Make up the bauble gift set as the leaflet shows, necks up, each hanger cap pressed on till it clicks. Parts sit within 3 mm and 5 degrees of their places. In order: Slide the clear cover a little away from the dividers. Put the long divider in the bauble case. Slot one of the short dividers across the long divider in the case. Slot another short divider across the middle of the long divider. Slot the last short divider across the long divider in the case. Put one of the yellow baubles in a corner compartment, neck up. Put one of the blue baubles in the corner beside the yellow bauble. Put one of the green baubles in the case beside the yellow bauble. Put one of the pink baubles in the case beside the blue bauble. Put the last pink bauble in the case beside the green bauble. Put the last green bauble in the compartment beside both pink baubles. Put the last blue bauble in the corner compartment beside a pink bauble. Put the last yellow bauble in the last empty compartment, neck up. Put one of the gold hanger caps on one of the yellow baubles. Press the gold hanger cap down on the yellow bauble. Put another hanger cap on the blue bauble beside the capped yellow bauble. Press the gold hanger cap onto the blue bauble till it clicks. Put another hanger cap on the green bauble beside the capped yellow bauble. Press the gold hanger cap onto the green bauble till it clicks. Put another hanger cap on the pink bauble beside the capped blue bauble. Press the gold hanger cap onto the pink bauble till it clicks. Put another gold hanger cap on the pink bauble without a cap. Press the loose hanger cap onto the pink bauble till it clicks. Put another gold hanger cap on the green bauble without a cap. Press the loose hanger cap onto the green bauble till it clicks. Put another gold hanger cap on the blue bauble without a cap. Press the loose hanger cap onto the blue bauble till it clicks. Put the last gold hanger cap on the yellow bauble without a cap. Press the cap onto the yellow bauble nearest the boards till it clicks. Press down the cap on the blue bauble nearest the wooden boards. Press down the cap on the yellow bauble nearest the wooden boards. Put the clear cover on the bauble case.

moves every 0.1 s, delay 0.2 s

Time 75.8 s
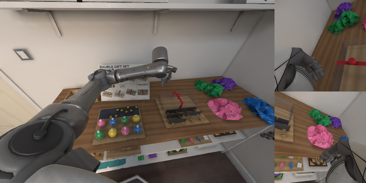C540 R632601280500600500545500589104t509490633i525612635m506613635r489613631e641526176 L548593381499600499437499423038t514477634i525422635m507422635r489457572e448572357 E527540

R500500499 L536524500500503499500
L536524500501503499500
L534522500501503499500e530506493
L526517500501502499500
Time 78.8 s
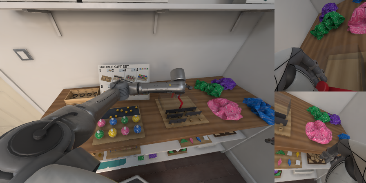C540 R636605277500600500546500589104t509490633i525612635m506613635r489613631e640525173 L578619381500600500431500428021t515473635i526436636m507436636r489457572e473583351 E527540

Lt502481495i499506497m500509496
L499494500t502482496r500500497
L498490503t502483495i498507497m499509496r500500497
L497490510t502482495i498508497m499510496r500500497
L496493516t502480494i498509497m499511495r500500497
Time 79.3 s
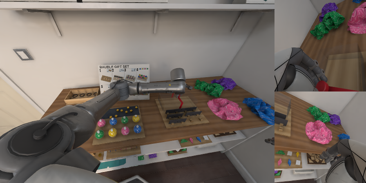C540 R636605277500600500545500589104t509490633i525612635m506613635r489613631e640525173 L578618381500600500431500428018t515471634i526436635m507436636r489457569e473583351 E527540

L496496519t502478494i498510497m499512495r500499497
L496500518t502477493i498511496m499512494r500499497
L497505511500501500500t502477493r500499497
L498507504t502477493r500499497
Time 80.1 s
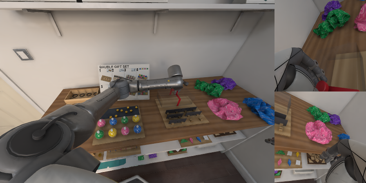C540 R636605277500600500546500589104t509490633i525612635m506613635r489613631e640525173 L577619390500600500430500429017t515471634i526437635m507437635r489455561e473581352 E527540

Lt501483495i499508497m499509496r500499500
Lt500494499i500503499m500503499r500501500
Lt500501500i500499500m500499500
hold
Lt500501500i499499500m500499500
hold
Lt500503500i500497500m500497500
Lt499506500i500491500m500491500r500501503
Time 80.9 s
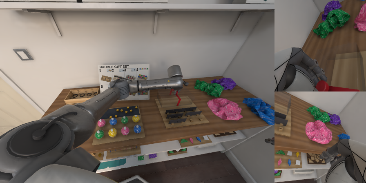C540 R636605277500600500546500589104t509490633i525612635m506613635r489613631e640525173 L577619390500600500430500429021t515473635i526434635m507435636r489454560e473581352 E527540

Lt499507499i500488499m500486499r500502506
Lt499506499i500492500m500491499r500502508
Li500497500m500497500r500501506
Lt500499500r500500505
Lt501496500i500501500r500500503
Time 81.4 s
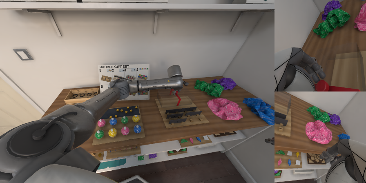C540 R636605277500600500546500589104t509490633i525612635m506613635r489613631e640525173 L577619390500600500430500429039t514479634i526424635m507423635r489456566e473581352 E527540

Lt501495500
hold
hold
Lt500499501
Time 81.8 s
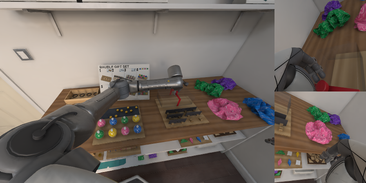C540 R636605277500600500546500589104t509490633i525612635m506613635r489613631e640525173 L577619390500600500430500429036t514477634i526424635m507424635r489456571e473581352 E527540

L499492499
L499484499500499500500t500500501i500501500m500502500
L499478498500495500500t500497500i500504500m500505500
L499477496500491500500t501494500i500505500m500505500e507488502
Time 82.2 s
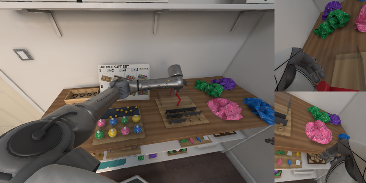C540 R636605277500600500546500589104t509490633i525612635m506613635r489613631e640525173 L577616390500600500430500428034t514475635i526425635m507425635r489456571e473580352 E527540

L501481489500487500500t501494500m500505500e510491500
L503487482500484500500t501494500i500504500m500505500
L505494476500482500500t501495500i500504500
L506500472500482500500t500499499i500499500m500501499
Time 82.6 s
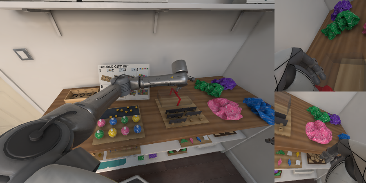C540 R636604277500600500546500589104t509490633i525612635m506613635r489613631e640525173 L578608387500600500442500419023t515470635i526429635m507430635r489456571e475577353 E527540

L507505469500482500500t501493498i500502499m500503498r500500499
L507509467500482501500t500499500i500501500m500501500r500500501
L507512468500483501500t500498500i500501500m500501500r500500501
L507514470500483501500t500492498i499504499m500503499r500500498
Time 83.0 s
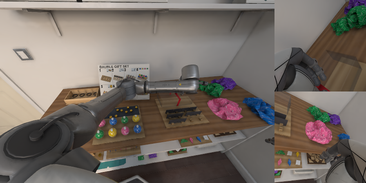C540 R636605277500600500546500589104t509490633i525612635m506613635r489613631e640525173 L581609375501600500466500406015t516464633i526431635m507434634r489456571e483579349 E527540

L505518474499482501500t501483494i499508498m499508497r500500497e525511483
L504521478499482500500t501484495r500500497e521506486
L503523484500483500500t498509503i501498502m500496502r500500502e517500490
L501523489500485501500i501495502e515498492
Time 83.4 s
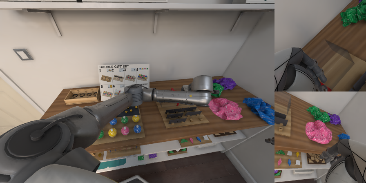C540 R636605277500600500546500589104t509490633i525612635m506613635r489613631e640525173 L584616364501600499492500400000t518453630i525438634m506439633r489456569e493585343 E527540

L500519494500489501500e513499493
L499512498500493500500t499505501e508499496
L499505499e504499498
L499501499500499500500e504499498
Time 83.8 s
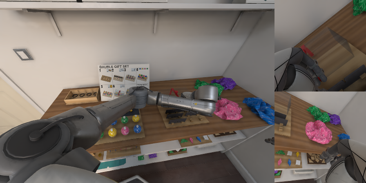C540 R636605277500600500546500589104t509490633i525612635m506613635r489613631e640525173 L584626360500600500512500401015t516465635i526434635m507434635r489456571e498585340 E527540

Le502498499
hold
hold
L498506500e500498501
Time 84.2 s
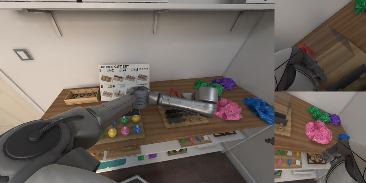C540 R636605277500600500546500589104t509490633i525612635m506613635r489613631e640525173 L585627360500600500514500401015t516465635i526434635m507433635r489456571e499585339 E527540

L498512500t501497500i500502500m500502500e498494503
L498514500t501494500i500505500m500505500e499493503
L498513499500500499500t501494500e500492503
L498507500t501495500i500505500m500505500e501495502
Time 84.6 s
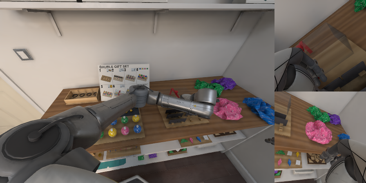C540 R636605277500600500546500589104t509490633i525612635m506613635r489613631e640525173 L585630360500600500514500401013t516464635i526434635m507434635r489456571e498584340 E527540

L498501500t501495500i500505500m500505500e501497501
Lt501495500i500505500m500505500
Lt500501500i500505500m500505500
Lt501494498i499503499m500502499
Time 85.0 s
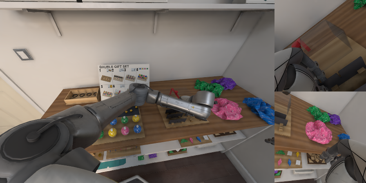C540 R636605277500600500546500589104t509490633i525612635m506613635r489613631e640525173 L584633360501600500514500401001t517458635i526441636m507441636r489456571e498581341 E527540

Lt501487495i498505498m500504497r500500497
L499498499t502480492i498506497m499505496
L499492499t502482493i498507497m499506496r500500497
L498483499t502483493i498509496m499508496r500500497
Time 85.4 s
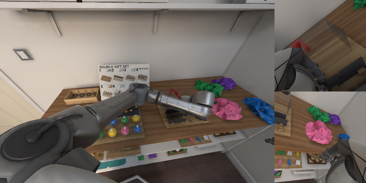C540 R636605277500600500546500589104t509490633i525612635m506613635r489613631e640525173 L584633360501600500514500401000t517457634i525442636m507442635r489456569e498581341 E527540

L497474500t501484494r500500497
L493467502t501484494r500500497
L483461506501500500500t501483494r500499497e487473515
L471461510t501483494r500499497e476459523
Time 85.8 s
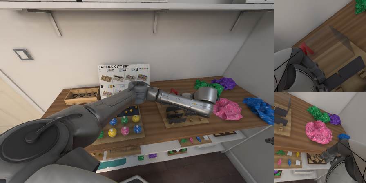C540 R636605277500600500546500589104t509490633i525612635m506613635r489613631e640525173 L584625360501600500514500401000t517456634i526442635m506442635r489456566e498579342 E527540

L459468514t501483494r500499497e464453526
L451478517500500500500t501483494r500499497e457453524
L447486519t501483494e451461520
L446491519t501483494r500499499e451477515
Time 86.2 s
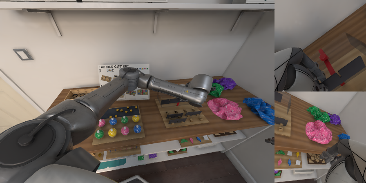C540 R636605277500600500545500589104t509490633i525612635m506613635r489613631e640525173 L570611365502600502513502401000t517456634i526442635m506442635r489455562e487564351 E527540

L446494519t501483494r500499499e450490511
L446494519t501483494e447494507
L446494519500500500500t501483494e447493505
L446494519t501483494
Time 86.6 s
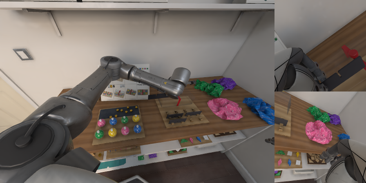C540 R636604277500600500546500589104t509490633i525612635m506613635r489613631e640525173 L548607373502600502513502401000t517456634i526442635m506442635r489454560e465553358 E527540

L446494519t500483493
L447494519500499500500t500484493
L447494519501499500500t500484493e450490491
L447494518t500484494
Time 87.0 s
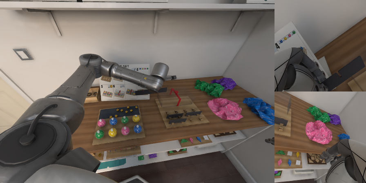C540 R636604277500600500545500589104t509490633i525612635m506613635r489613631e640525173 L525605381502600502513502401000t517456634i526442635m506442635r489454560e441550359 E527540

L447494518t500483494
L446494518t500483494e451496482
L446493517t500483494
L446494515501500500500t500483494
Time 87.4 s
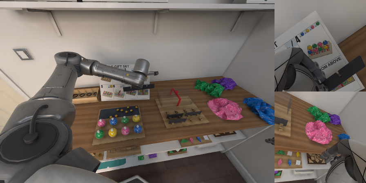C540 R636604277500600500546500589104t509490633i525612635m506613635r489613631e640525173 L503603389502600503514503401000t517456634i526442635m506442635r489454560e418546353 E527540

L446494512t500483494
L445493510t500483494
L444492507t500483494
L444493505501500499500t500483494
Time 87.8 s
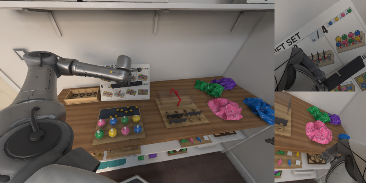C540 R636604277500600500546500589104t509490633i525612635m506613635r489613631e640525173 L480600396503600504514503401000t517456634i526442635m506442635r489454560e398542343 E527540

L445493503t500483494m500507497
L445493502t499483494
L444493501t499483493
L444493501501499500500t499484493
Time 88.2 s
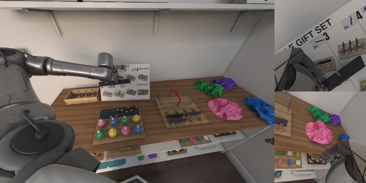C540 R636604277500600500546500589104t509490633i525612635m506613635r489613631e641525173 L456597398504600505514504401000t517456635i526442635m507442635r489454560e382535327 E527540

L444493501t499484493m499508496
L444493501t499484494
L445493501t499484494
L445493500501500500500t499484494
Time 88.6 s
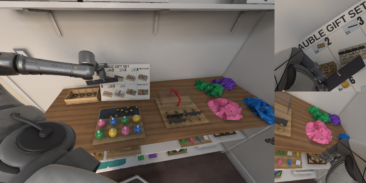C540 R636604277500600500546500589104t509490633i525612635m506613635r489613631e641525173 L432595399503600506514505401000t517456634i526442635m507442635r489454560e372526311 E527540

L444493500t499483494
L444494501501500499500t499483494e494490476
R500499499 L445500501t499483494
L448509501t499483494
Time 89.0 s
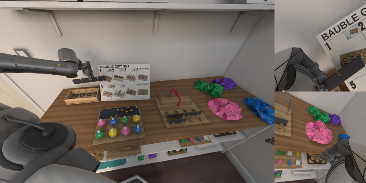C540 R636604277500600500546500589104t509490633i525612635m506613635r489613631e641525174 L408592400504600506514506401000t517456634i526442635m506442635r489454560e368517297 E527540

L456525500501499500500t499483494
L466537500t499483494
L480545500t499483494
L491547500501500500500t499483494
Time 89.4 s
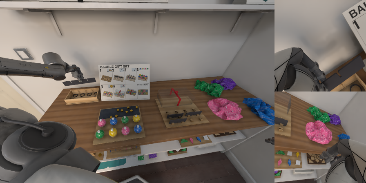C540 R637604277500600500546500589104t509490633i525612635m506613635r489613631e641525174 L387599400505600507514506401000t517456635i526442635m506442635r489454560e367516292 E527540

L498538498t499483493
L500525498t498483493
L501511498t498483493
Lt498484494
